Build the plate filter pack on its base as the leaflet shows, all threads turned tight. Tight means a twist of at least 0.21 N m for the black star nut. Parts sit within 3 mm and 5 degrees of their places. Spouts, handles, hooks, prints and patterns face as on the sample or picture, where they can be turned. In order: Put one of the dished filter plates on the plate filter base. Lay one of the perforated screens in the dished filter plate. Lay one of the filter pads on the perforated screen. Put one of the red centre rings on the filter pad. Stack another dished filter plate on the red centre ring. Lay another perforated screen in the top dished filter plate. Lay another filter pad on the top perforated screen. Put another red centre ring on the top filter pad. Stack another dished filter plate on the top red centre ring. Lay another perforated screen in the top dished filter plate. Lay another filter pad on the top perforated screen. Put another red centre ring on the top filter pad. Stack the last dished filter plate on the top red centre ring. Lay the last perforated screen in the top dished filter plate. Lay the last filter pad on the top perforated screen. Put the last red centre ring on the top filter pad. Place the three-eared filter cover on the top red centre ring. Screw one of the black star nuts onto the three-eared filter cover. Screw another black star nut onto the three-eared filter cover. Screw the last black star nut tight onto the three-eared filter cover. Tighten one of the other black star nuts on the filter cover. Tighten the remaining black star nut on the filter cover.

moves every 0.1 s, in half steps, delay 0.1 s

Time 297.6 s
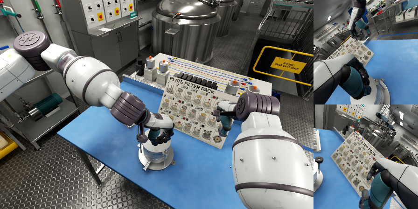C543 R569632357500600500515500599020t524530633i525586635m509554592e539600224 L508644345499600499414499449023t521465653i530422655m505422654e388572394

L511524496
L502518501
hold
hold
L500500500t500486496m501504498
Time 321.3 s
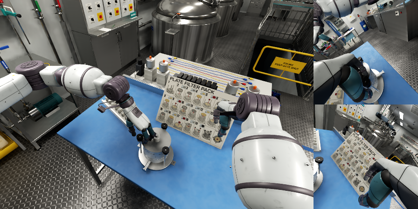C543 R568632357500600500515500599051t521519653i529591654m506591654e539599224 L482656359500600500413500550046t522475653i530408655m506409654e354609412

Rt500505500m500501500 L502500501t500492500i500506500m500505500
Ri500499500m500500499 Lt500489500i500509500m500509500
Rt500501500i500501500m501500500 Lt500488500i500511500m500510500
Rt500501500m500501500 Lt500494500i500511500m500511500
Rt500501500m500501501 Lt500502499i500506499m500505500
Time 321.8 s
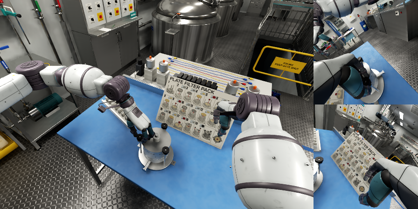C543 R568632357500600500515500599047t521523653i530590654m506591654e539599224 L482656360500600500413500550026t522466654i530418655m506419654e354609412

L503502499500502500500i500500499m500504500
Rt500501500 L502502501500510500500t501489497i500507498m500500499
L500500500500520500500t502477495i500513497m500503498
L498500499500530500500t502469491i499519494m500506497
L500500500500536500500t502471491i499520494
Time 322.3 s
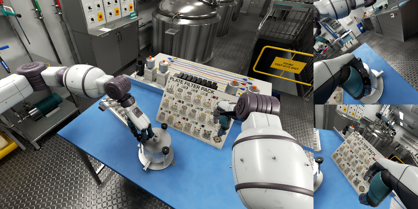C543 R568632357500600500515500599047t522524653i530591654m506592655e539599224 L482656360500600500418500557022t522465653i531420655m506424653e355610411

L503500499499540502500i499520493e526510493
L503500499499540502500
L501500498502540501500
L500500500500540500500
L500498500500542500500
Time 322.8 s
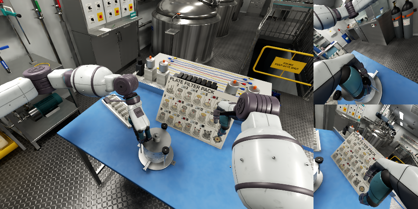C543 R568632357500600500515500599047t522524653i530591654m506592655e539599224 L482656360500600500441500581021t521464653i530420655m505424653e361614409

L500498500500542500500
L500498500502540501500e540498486
L500500500501540503500
L500498500501540503500
L500498500500540500500t504473492i499519494
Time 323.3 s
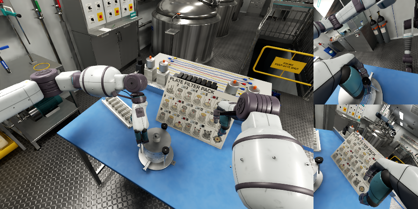C543 R568632357500600500515500599047t522524653i530591654m506592655e539599224 L482656360500600500473500596021t521464653i530420655m505424653e370616406

L500498500500540500500e539494483
L500498500502540501500
L500498500502540501500t504475492i499519494
L498500499502540501500t503477493i499519494
L497500501501542503500i499518494m501505498
